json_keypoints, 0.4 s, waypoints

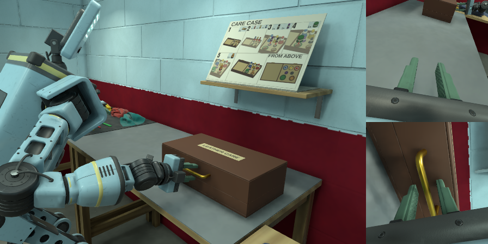R 355 -559 85, 97 -3 -25, 25 -1 97, 32. L 477 281 123, 12 -95 -28, -99 -12 -1, 31. Base. Camera -248 -1131 477, 67 70 -25, 72 -69 3
{"right": {"points": [238.4, -555.5, 114.7, 348.1, -558.7, 59.7, 361.1, -559.1, 110.3]}, "left": {"points": [462.5, 395.5, 156.6, 451.6, 278.1, 122.8, 502.1, 284.2, 123.5]}, "base": [0.0, 0.0, 0.000]}

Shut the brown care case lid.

{"right": {"points": [209.9, -554.6, 124.4, 317.9, -557.7, 62.8, 334.2, -558.4, 125.7]}}
